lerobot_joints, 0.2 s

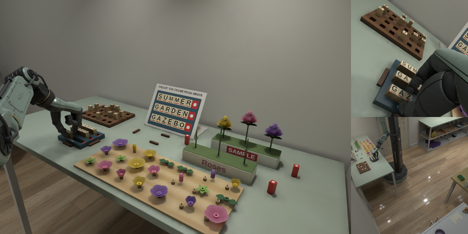R joints -94 -20 122 -31 -79 55, 149 335 41, 2 3 -100, 77 64 3, 4, tips 20 40 148, 21 72 150, 8 54 76, -13 52 67. Torso joints 693. Camera 351 -544 445, 22 90 -38, 97 -23 3
{"j1.pos": -94.3, "j2.pos": -20.2, "j3.pos": 122.3, "j4.pos": -31.1, "j5.pos": -78.5, "j6.pos": 54.6, "grip.pos": 3, "thumb_x.pos": 19.5, "thumb_y.pos": 40.2, "thumb_z.pos": 148.3, "index_x.pos": 21.1, "index_y.pos": 72.3, "index_z.pos": 150.3, "middle_x.pos": 8.4, "middle_y.pos": 53.9, "middle_z.pos": 76.2, "ring_x.pos": -13.4, "ring_y.pos": 51.7, "ring_z.pos": 67.3, "t1.pos": 692.7}

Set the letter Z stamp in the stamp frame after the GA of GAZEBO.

{"j1.pos": -94.3, "j2.pos": -20.3, "j3.pos": 122.4, "j4.pos": -31.1, "j5.pos": -78.7, "j6.pos": 54.6, "grip.pos": 4, "thumb_x.pos": 19.7, "thumb_y.pos": 40.0, "thumb_z.pos": 148.1, "index_x.pos": 21.3, "index_y.pos": 71.9, "index_z.pos": 149.9, "middle_x.pos": 8.4, "middle_y.pos": 53.9, "middle_z.pos": 76.1, "ring_x.pos": -13.4, "ring_y.pos": 51.8, "ring_z.pos": 67.2, "t1.pos": 692.6}
